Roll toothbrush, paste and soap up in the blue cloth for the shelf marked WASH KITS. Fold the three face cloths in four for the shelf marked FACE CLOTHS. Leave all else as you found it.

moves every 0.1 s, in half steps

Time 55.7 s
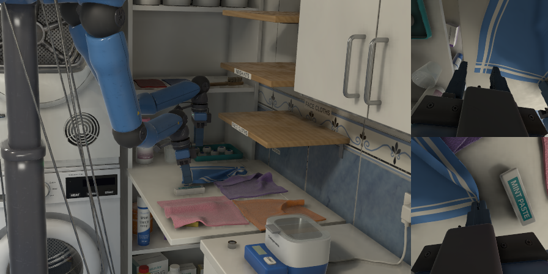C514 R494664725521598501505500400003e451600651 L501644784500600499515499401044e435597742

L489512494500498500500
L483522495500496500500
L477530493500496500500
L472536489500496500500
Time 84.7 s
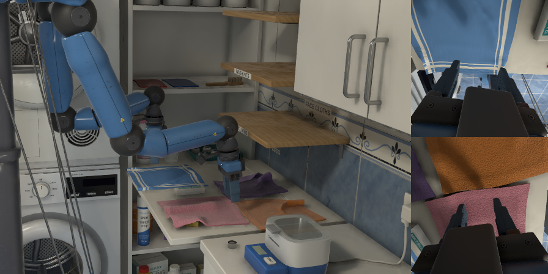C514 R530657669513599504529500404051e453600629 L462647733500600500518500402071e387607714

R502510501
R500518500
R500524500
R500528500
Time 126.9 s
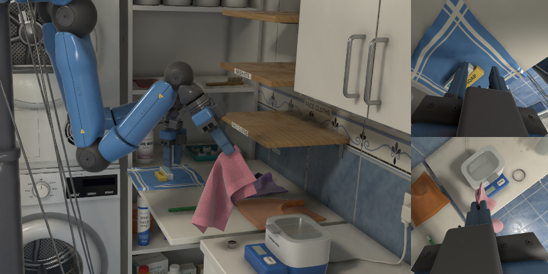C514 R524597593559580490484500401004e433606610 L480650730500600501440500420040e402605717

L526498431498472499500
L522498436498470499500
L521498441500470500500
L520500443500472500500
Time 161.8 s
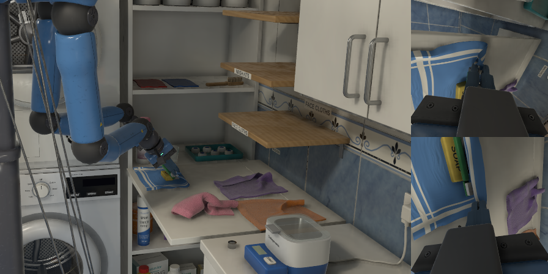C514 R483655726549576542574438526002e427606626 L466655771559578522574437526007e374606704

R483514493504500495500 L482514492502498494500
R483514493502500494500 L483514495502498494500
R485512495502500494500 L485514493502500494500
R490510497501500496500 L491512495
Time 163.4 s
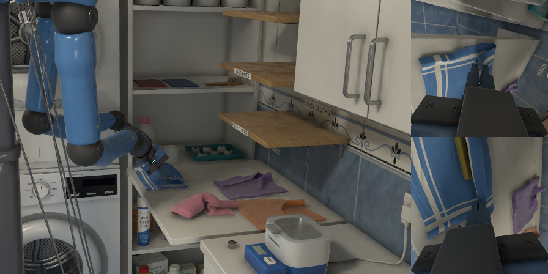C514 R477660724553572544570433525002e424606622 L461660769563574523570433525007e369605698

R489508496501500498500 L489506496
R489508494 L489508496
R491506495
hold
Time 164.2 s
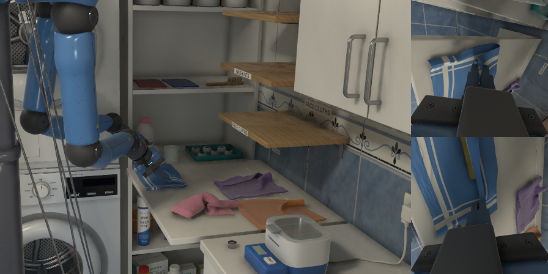C514 R475661723554572544569432525002e424606621 L459661769564573524569432524007e368604697

hold
R500498500500500500510 L500500500500500500507
R500498500500500500506
R500498500500500500515 L500498500500500500510
R500496500
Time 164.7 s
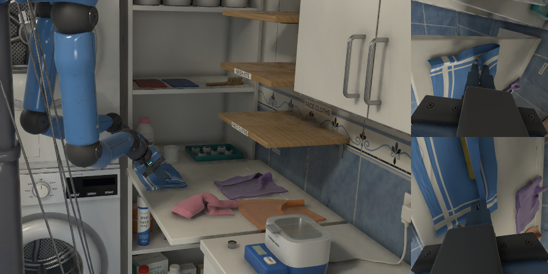C514 R475661723554572544570433525011e424606621 L459661769564573524569432524014e368604697

R500496500501500498512 L498500499500500500508
R500496500
R498498499500500500500
R500498500
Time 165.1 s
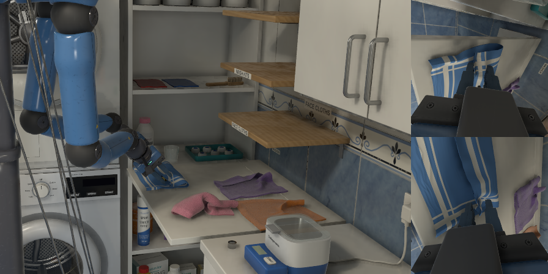C514 R475660723554571545569432524023e424606621 L459661769564573524569432524022e368604696

hold
hold
hold
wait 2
R495494496499500504500 L496494499499500504500
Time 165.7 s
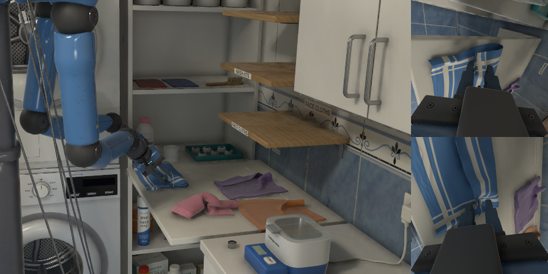C514 R474660723554572544569432525023e424606621 L459661769564574523570432524022e368604696

R489488494497500510506 L490488497497500510506
R483482493493500515500 L485482493495500515500
R480478491492500518509 L480480491492500518509
R480484491489502522500 L478484491491500522500
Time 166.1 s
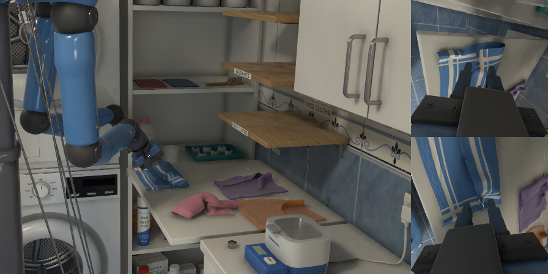C514 R471657722546578542576441527032e424607620 L456658767556580521576440526029e368604697

R480492491486502523503 L480490491490500524505
R482496492485502522500 L483494495490498524500
R483496493483502522500 L486494498490498524500
R486498491483502522500 L487496496490500524500
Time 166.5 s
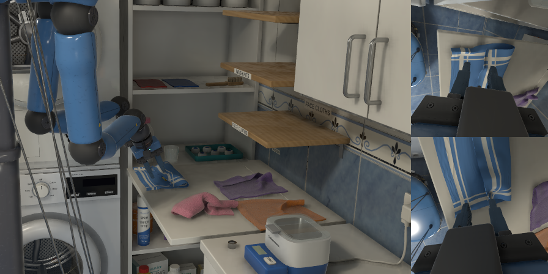C514 R467655720531590530586460532035e425606625 L451656766538591515586459531034e371605701

R488500492483504522504 L487498494490500524505
R488500492483504520500 L487498494490500526500
R486498491483502520500 L487498496490500526500
R486500491485502522500 L487500496490500524500
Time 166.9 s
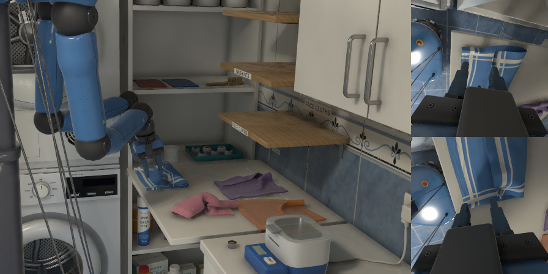C514 R464655718516597518592479534039e428605631 L448656765519598508592479533039e376606707

R487502494485502522500 L487502496490500524500
R485506493487502521500 L489506494490502524500
R487508494490502520503 L491510495491500520500
R491508495493500517500 L492508498493500515500
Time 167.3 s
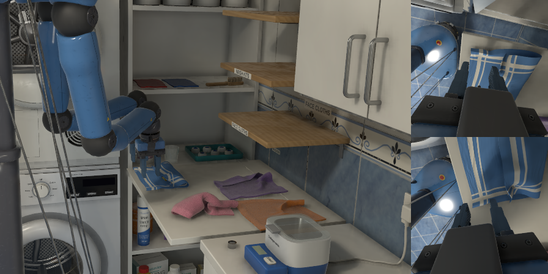C514 R461656717501600509594496533039e431603637 L446657764503600502594496534039e382607712

R493506496496500511500 L494506498494500511500
R496504499498500506500
L498500499
hold
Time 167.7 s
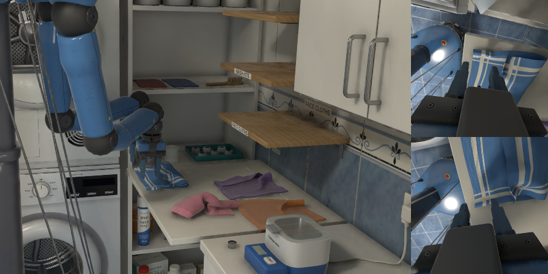C514 R460657717497600508594500534042e432603638 L445658764500600500594500533039e384607713

hold
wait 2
R500504500 L500504500
R500508500 L500508500
R500514500 L498514499
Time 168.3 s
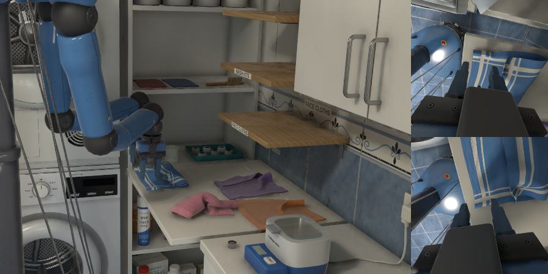C514 R460658717497600508594500534042e432603638 L445658764500600500594500533039e384607713

R500518500 L498518499
R498520499 L498520499
R500522500 L498522499
R500522500 L498522499
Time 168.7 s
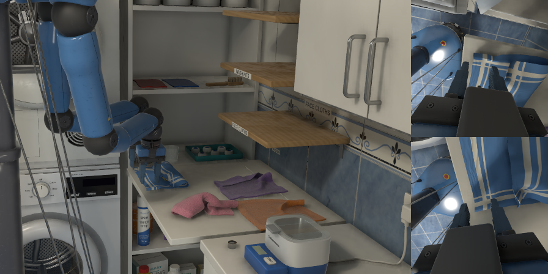C514 R460662717497600508594500534042e432603638 L445662764500600500594500533039e383607713

R500520500 L497520501
R500516500 L497514501
R500510500 L500508500
L500504500
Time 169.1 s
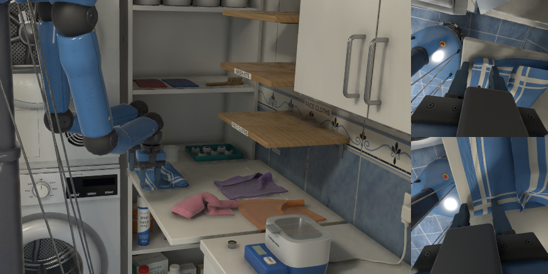C514 R460666717497600508594500534042e432603638 L444666764500600500594500533039e383607713

hold
R500500500
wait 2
L500502500
R500502500 L500504500
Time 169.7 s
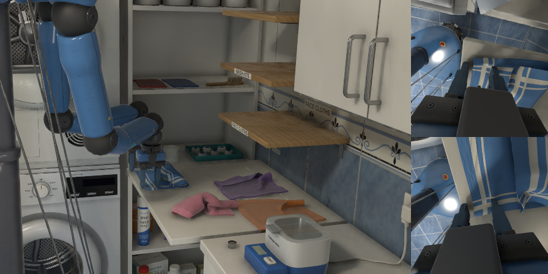C514 R460666717497600508594500534042e432603638 L444667764500600500594500533039e383607713

hold
L500502500
L500502500
L500502500
R500502500 L500502500
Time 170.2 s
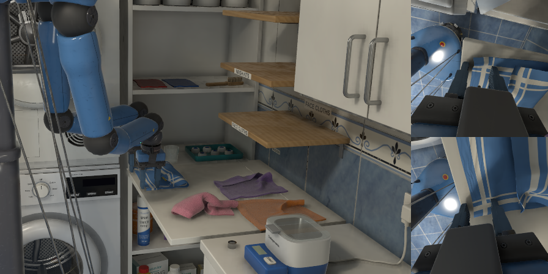C514 R460667717497600508594500534042e432603638 L444668764500600500594500533039e383607713

L500504500
hold
R500500500500500500494 L500504500500500500497
R501500503 L502504501
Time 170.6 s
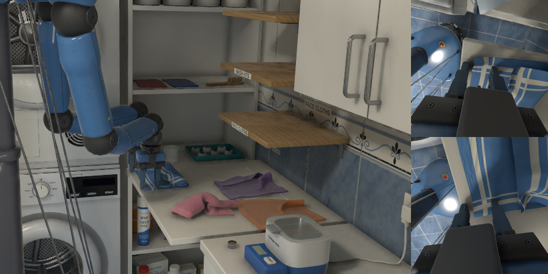C514 R460667717497600508594500534042e432602638 L444668764500600500594500533039e383607713

R503502503500500500489 L504504501500500500491
L504504501
R504500501500500500490 L502504501499500502495
R506500502 L504504501
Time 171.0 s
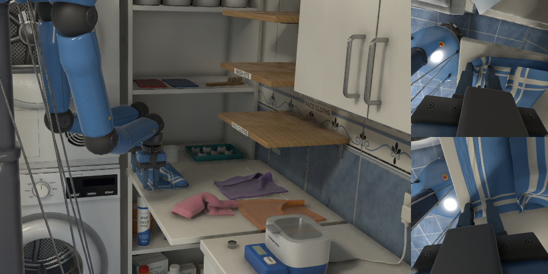C514 R461667717497600508594500534026e432602639 L445668764500600501594499533025e383607713

R506502502500500500494 L504504501499500502495
R503502503 L504504501
R503500503500500500495 L504504501500500500495
R504502501 L504506501
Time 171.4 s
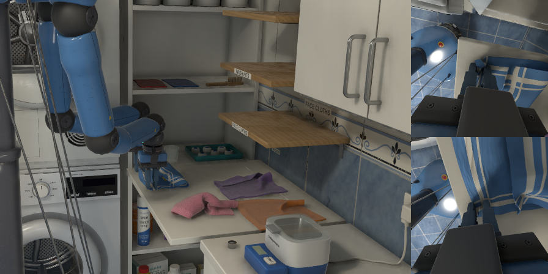C514 R462667717497600508594500534015e433602639 L446668765500600501594499534014e384607714

R504504501500500500495 L504506501500500500495
R505502504
R506504502500500500497 L502506501499500502497
R506504502 L504506501
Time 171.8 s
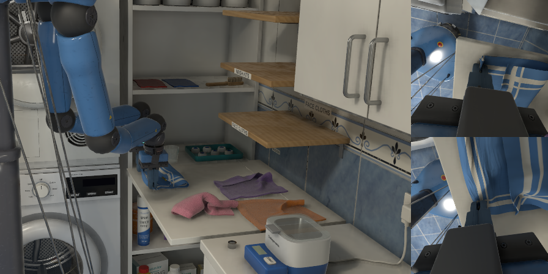C514 R462667718497600509594500534005e433602640 L447668765500600501594500534003e385607714

R504504501500500500495 L504506501497500501495
R506504502 L506506502
R506504502 L506506502
hold
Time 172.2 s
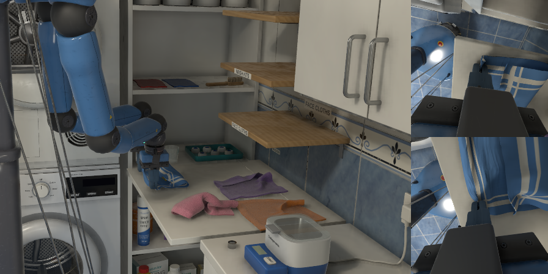C514 R463667718497600509594500534002e434602640 L447668765500600500594500534002e386607715

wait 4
R502500501 L502500501
R504494501 L501496503
R504486501 L503488503
R504480501 L504480501
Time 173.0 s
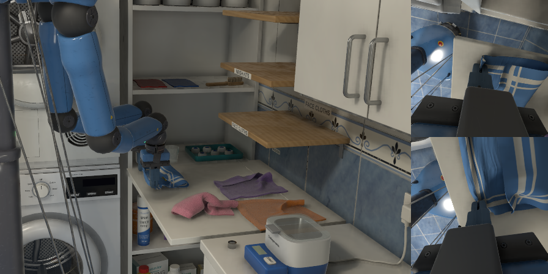C514 R464666718497600509594500534002e434602640 L448666765500600500594500534002e386607715

R506478502501500503500 L504476501
R508476502 L506476502499500502500
R510476503503500505500 L510476503498500506500
R511476506505500506500 L513476504498500506500
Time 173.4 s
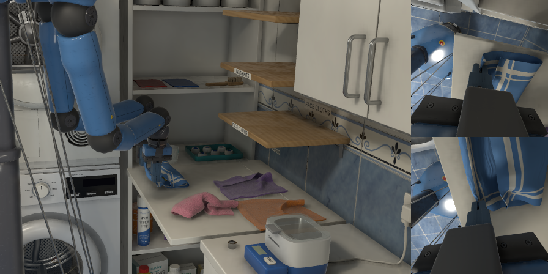C514 R465661719495599510594501534002e435601641 L449662766499600500594501534002e388607717

R515478507505500506500 L515478507498500506500
R515480505505500506500 L513480506498500506500
R515482507504500508500 L515482505498500508500
R517486507502500507500 L515486505498500508500
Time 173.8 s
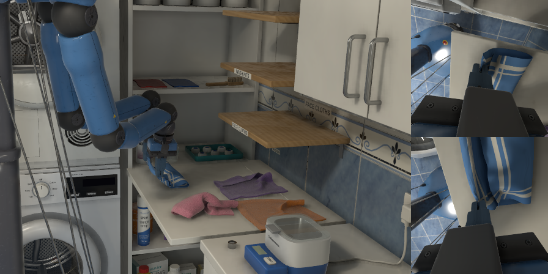C514 R468656720490599514594505534002e437601642 L453657767493600498594507534002e393606720

R518488508500500506500 L519490506498500508500
R518490508498500506500 L519492506495500509500
R520492509498500506500 L520492509494500511500
R522494511498500506500 L522494509494500511500
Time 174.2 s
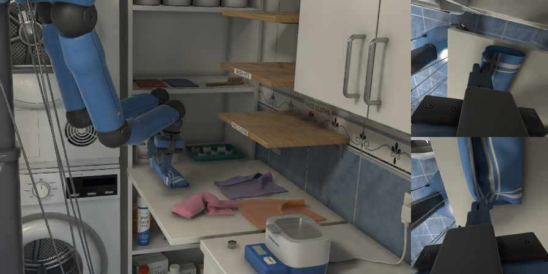C514 R473654722485598513594509534002e441598645 L457655768487599495593514533002e400605725

R524494512498500506500 L523494507496500511500
R522494509498500506500 L523494507496500511500
R522496509498500506500 L522496509497500510500
R522498509496500505500 L520498509494500511500
